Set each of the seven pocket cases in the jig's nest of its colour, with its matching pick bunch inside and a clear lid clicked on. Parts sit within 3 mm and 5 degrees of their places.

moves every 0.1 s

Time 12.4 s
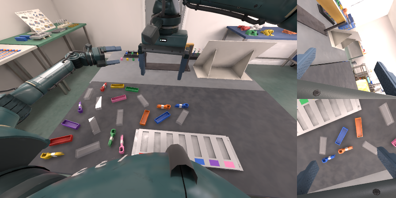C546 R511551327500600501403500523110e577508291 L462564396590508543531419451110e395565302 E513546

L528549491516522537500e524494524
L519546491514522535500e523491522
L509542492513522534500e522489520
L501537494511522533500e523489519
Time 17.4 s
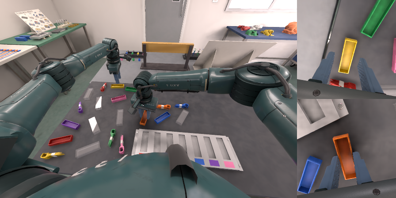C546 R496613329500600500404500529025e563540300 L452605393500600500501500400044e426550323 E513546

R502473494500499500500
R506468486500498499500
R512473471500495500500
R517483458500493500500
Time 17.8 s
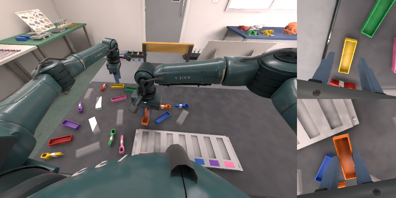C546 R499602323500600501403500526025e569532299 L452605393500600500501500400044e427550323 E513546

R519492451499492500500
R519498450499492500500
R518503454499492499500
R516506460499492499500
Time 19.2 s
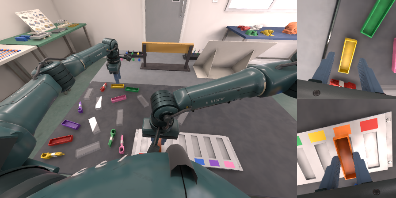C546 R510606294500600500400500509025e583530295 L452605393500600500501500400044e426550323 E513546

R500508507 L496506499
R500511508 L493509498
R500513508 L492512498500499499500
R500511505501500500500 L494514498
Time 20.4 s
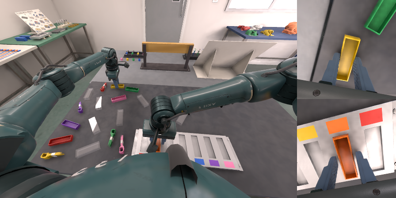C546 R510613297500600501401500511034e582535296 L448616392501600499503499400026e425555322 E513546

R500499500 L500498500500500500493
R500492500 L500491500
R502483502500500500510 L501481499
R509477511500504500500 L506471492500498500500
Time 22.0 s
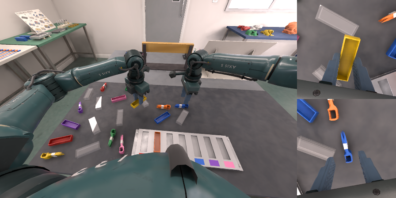C546 R550602350500600499506501600044e593532291 L490600340501600500574500433025e419558319 E513546

R514500519501509500500 L538500453499476500500e527502509
R507500510 L537500454499476500500e531496510
L537500455499477499500e534494509
R499500500500500499500 L537500454499477499500e538493508
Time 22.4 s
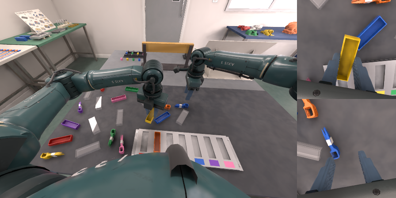C546 R554602356500600500514500599044e592534292 L506600320501600500593500463025e432558323 E513546

L537500454499478500500e543497506
L534503457500482500500e543503502
L530506462500487500500e538497501
L521510473500493500500e527495500
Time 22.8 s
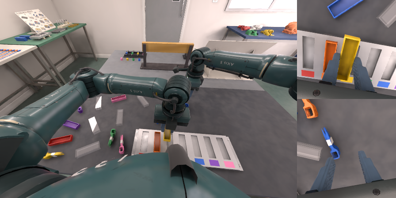C546 R553602356500600500515500599044e591533292 L521602301500600500599500488025e451557324 E513546

L512512485500497500500
L505510495
L502506499
hold
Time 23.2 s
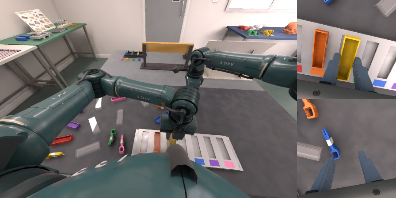C546 R553602356501600500514500599044e591533292 L524606297500600500600500491025e455558324 E513546

hold
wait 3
L498504498
L497509496
L497512496499500500500
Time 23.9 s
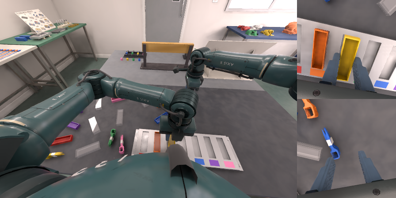C546 R553602356500600500514500599044e591533292 L524608297500600500600500491025e455559323 E513546

L498512496
L499511497
L500509498
L500506500
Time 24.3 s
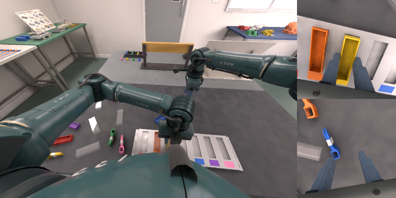C546 R553602356500600500514500599044e591533292 L523612295500600499600500491025e454561323 E513546

L500505500
hold
L500502500500500501510
L500501500500500501509
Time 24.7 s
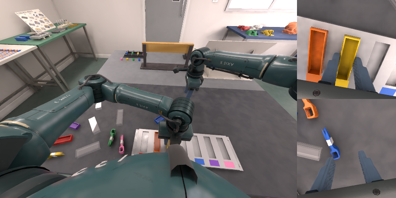C546 R553602356500600500514500599044e591533292 L523614295499600499600501491031e454562322 E513546

hold
hold
L500498500
L500491500
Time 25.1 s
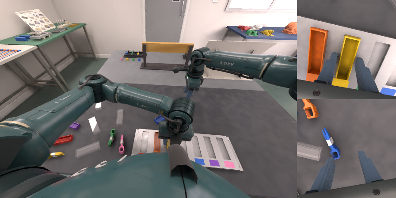C546 R553602356500600500514500599044e591533292 L523613295499600499600501491034e454562323 E513546

L499482503500499499510
L492476514500497499500
L483475528500494500500
L476483541500487500500
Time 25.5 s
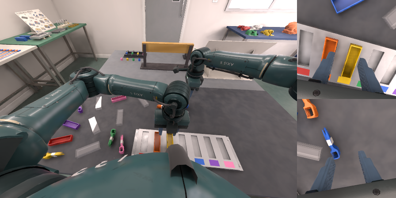C546 R553602356500600500514500599044e591533292 L520605302500600500600500496044e449557324 E513546

L472493549500481500500
L469498552500476500500
L469500553500473500500
L469501553500472500500
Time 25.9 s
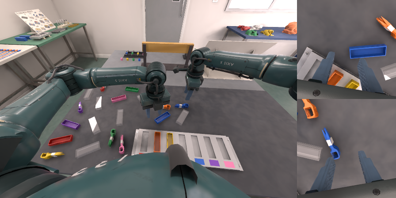C546 R553602356500600500514500599044e592533292 L505603326500600499594500535044e433555324 E513546

R499500500 L469500553500472500500
R493500498 L469500552501471501500
R484500496 L469500552501471501500
R473500494 L469500553501472500500
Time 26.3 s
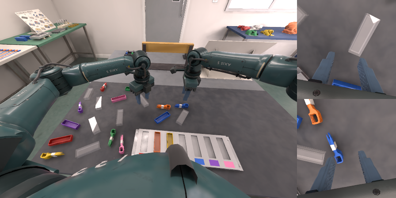C546 R550602355500600500514500599044e590533293 L493603346500600499574501567044e423554322 E513546

R464500492 L468500553501472500500
R456500489501500501500 L469500553500472500500
R452501488 L470500552500473500500
R453502489e474497508 L472502549501477500500
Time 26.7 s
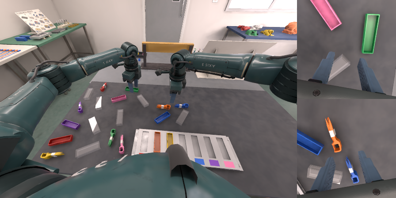C546 R529602350500600501514499599044e583533296 L478603372500600499536501593044e423552322 E513546

R459504490 L474505544501482501500
R472506493 L481508532501489501500
R483507496 L490510519501496500500
R492507498 L497507508501499500500
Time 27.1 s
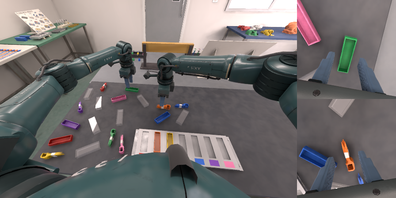C546 R518605347500600501514499599044e574533298 L471607384500600499522501598044e428552323 E513546

R497505499 L500503502
R500503500
hold
hold
hold
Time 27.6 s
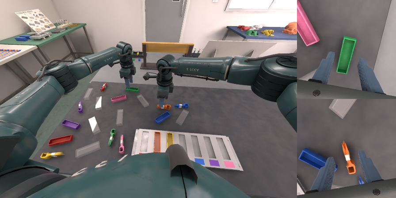C546 R518606347499600501514499599044e574534298 L471607384500600499522501598044e428552323 E513546

R503503500500499500479
R506508499
R506513499500499500500
R504514499
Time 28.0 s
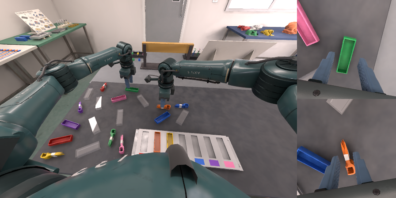C546 R520610347499600501513499599023e575536298 L471607384500600499522501598044e428552323 E513546

R502512500
R501508500500500499477
R500504500
hold
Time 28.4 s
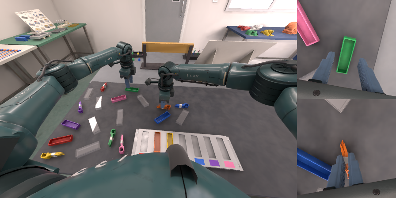C546 R520613347500600501513499599008e575538298 L471607384500600499522501598044e428552323 E513546

hold
R500499500
R500492500
R500482499500499500500
R499473493500495500500
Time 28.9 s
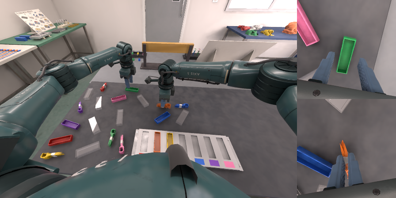C546 R520609347500600501513499599008e575536298 L471607384500600499522501598044e428552323 E513546

R497470485500490501500
R495475472500478501500
R493484461499467500500
R492492454499461500500
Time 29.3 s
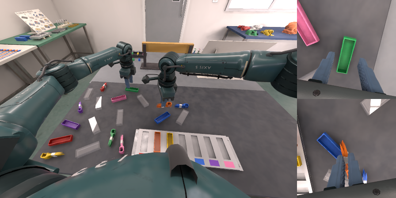C546 R518599335500600501481499598008e581529296 L471607384500600499522501598044e428552323 E513546

R492497453500458500500
R492500452500457500500e508494496
R491500452499457500500
R491500453499458500500
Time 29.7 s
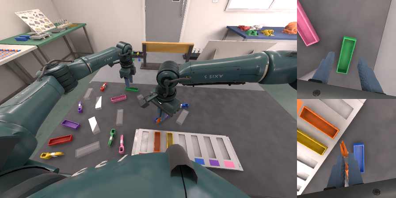C546 R514598315500600501426499568008e585526294 L471607384500600499522501598044e428552323 E513546

R492501454500458500500
R493503458500462500500
R493505464499468500500
R495508475499479500500
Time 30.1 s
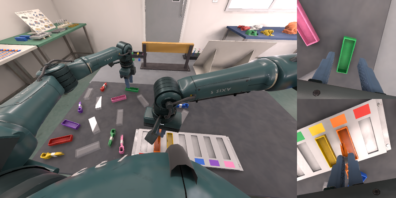C546 R511599297500600501402500517008e585527294 L471607384500600499522501598044e428552323 E513546

R497509485500490500500
R499508492
R499506497
R500503500
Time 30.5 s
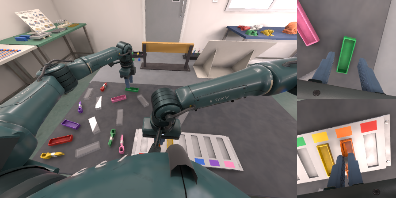C546 R510603292500600501400500508008e583528295 L471607384500600499522501598044e428552323 E513546

hold
hold
hold
hold
R500503503 L501502500500500500494
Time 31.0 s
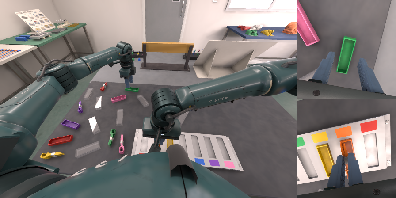C546 R510603293500600501400500509008e583529295 L471607384500600499522501598044e428552323 E513546

R500507507 L503505500
R500510509500501500500 L505508499
R500510508e497502501 L505511499
R500511504 L504512499
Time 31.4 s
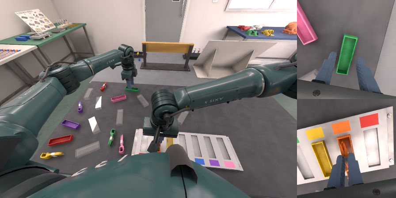C546 R510607296500600501400500510008e583530295 L473611384500600499522501598038e429553323 E513546

R500511502 L502512499
R500510500 L502510500
R499507500 L501507500
R500505500 L500505500
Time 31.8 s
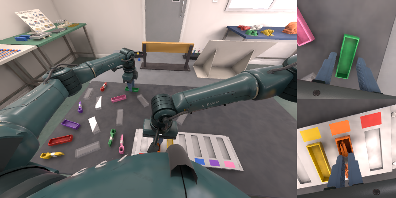C546 R510611296500600501400500510008e582532296 L474614383500600499522501598038e430555323 E513546

R500503500500500500510 L499505500500499500483
hold
L500501500500500500500
hold
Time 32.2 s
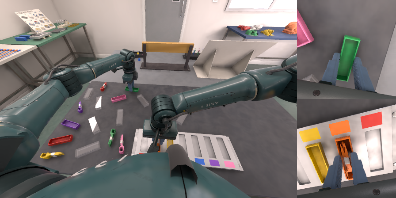C546 R510611296500600501400500510018e582533296 L474615383500600499522501598025e431556323 E513546

R500498500 L500498500
R500490500 L500491500500500500493
R503482502500500500526 L501482499500500500504
R516479511500503500500 L506471492501502500500
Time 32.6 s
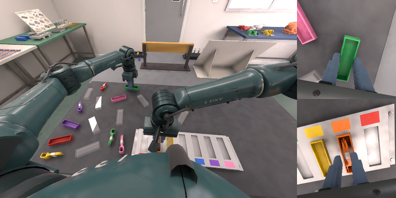C546 R511606297500600501400500510022e583530295 L474610383500600500522500598025e430554323 E513546

R530481522499506500500 L513466483501505500500
R542488531500512500500 L522474470500510500500
R548496535500518500500 L530486459499515500500
R550500536500521499500 L534495453499520500500
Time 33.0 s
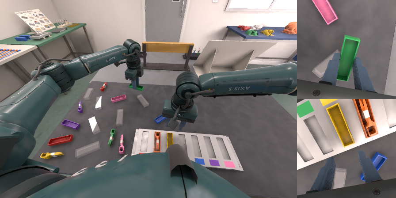C546 R530602311500600500405499531044e598528288 L484600369500600501539499592025e426551323 E513546

R550501536500522499500 L535499452499524500500
R550501537500522500500e523500483 L535501451499526500500
R551500537500522500500 L535501451499526500500
R550500537500521499500 L535501452499526500500
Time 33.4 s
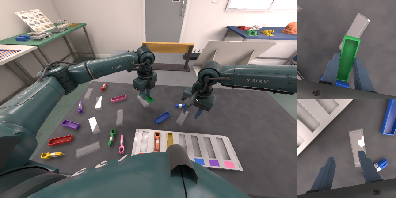C546 R552602327500600500420500560044e608529280 L499600348500600501571500571025e428553323 E513546

R550501536500521499500 L535501452499526500500
R548501535500520500500 L535500452499526500500
R543500532500517500500 L535500452499526500500e527500504
R532500524501511499500 L535500452500525500500e532499503
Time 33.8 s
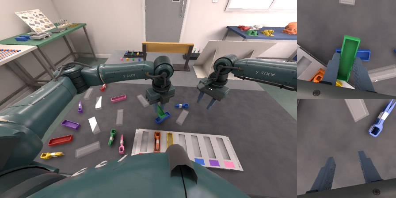C546 R572602341499600499439500580044e611532278 L514600327500600500592500538025e438554325 E513546

R521500516501505499500 L535500453500525500500e535499502
R511500508 L534500453500525500500e538501500
L534501453500524500500
L532503456500520500500
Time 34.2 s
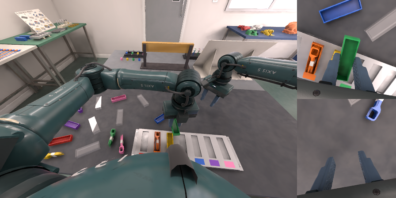C546 R576602344500600500441500581044e611532278 L529600306500600501600500502025e455553324 E513546

R499500500 L528505461500515500500
L519509473500509500500
L511512485
L505510494499501499500
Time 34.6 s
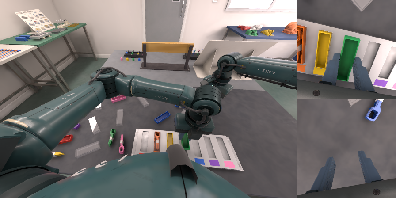C546 R576602344500600500441500581044e611532278 L537604296500600501600500491025e467555322 E513546

L502507498
L500503500500500500500
hold
hold
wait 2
